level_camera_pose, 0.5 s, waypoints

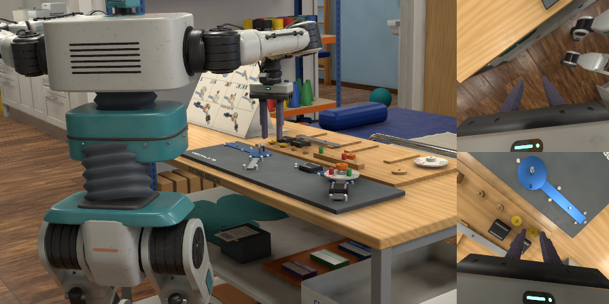R 117 481 2133, -1 100 1, -89 -1 45, 38. L -401 361 2122, 0 100 0, 15 0 -99, 50. Base. Camera 522, -1 24 97, 100 4 0
R529620783499600501411499545038 L400590781500600500515500401050 B500500500

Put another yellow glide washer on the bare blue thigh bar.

R529623783499600501410499545000
